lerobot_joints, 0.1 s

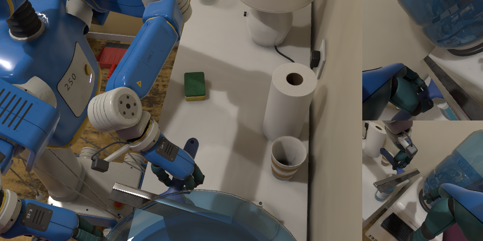R joints -29 77 83 128 103 -104 22, 287 -436 345, 0 0 -100, 100 0 0, 96, tips 15 -12 123, 21 106 124, 4 106 125. L joints 114 3 -66 77 70 -93 88, 443 -278 279, 0 0 -100, -99 16 0, 21, tips 15 -28 124, 21 -64 125, 3 -65 125. Torso joints 542. Camera 558 -618 1032, -15 54 -83, 98 18 -6
{"right_j1.pos": -29.4, "right_j2.pos": 76.9, "right_j3.pos": 83.2, "right_j4.pos": 127.9, "right_j5.pos": 102.8, "right_j6.pos": -104.5, "right_j7.pos": 22.3, "right_grip.pos": 100, "right_thumb_x.pos": 15.0, "right_thumb_y.pos": -12.0, "right_thumb_z.pos": 123.1, "right_index_x.pos": 21.2, "right_index_y.pos": 105.6, "right_index_z.pos": 124.2, "right_middle_x.pos": 4.0, "right_middle_y.pos": 106.3, "right_middle_z.pos": 125.3, "left_j1.pos": 113.5, "left_j2.pos": 3.2, "left_j3.pos": -66.5, "left_j4.pos": 77.5, "left_j5.pos": 69.5, "left_j6.pos": -92.7, "left_j7.pos": 87.9, "left_grip.pos": 22, "left_thumb_x.pos": 15.2, "left_thumb_y.pos": -28.5, "left_thumb_z.pos": 124.1, "left_index_x.pos": 20.8, "left_index_y.pos": -63.8, "left_index_z.pos": 125.3, "left_middle_x.pos": 3.4, "left_middle_y.pos": -65.1, "left_middle_z.pos": 125.1, "t1.pos": 541.9}

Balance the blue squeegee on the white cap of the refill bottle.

{"right_j1.pos": -29.4, "right_j2.pos": 76.9, "right_j3.pos": 83.2, "right_j4.pos": 127.9, "right_j5.pos": 102.8, "right_j6.pos": -104.4, "right_j7.pos": 22.3, "right_grip.pos": 100, "right_thumb_x.pos": 15.0, "right_thumb_y.pos": -12.0, "right_thumb_z.pos": 123.1, "right_index_x.pos": 21.2, "right_index_y.pos": 105.6, "right_index_z.pos": 124.3, "right_middle_x.pos": 4.0, "right_middle_y.pos": 106.3, "right_middle_z.pos": 125.3, "left_j1.pos": 112.7, "left_j2.pos": 2.9, "left_j3.pos": -67.0, "left_j4.pos": 77.8, "left_j5.pos": 69.0, "left_j6.pos": -92.3, "left_j7.pos": 88.3, "left_grip.pos": 6, "left_thumb_x.pos": 17.8, "left_thumb_y.pos": -54.2, "left_thumb_z.pos": 114.6, "left_index_x.pos": 20.1, "left_index_y.pos": -46.2, "left_index_z.pos": 118.6, "left_middle_x.pos": 3.9, "left_middle_y.pos": -55.8, "left_middle_z.pos": 121.5, "t1.pos": 541.9}
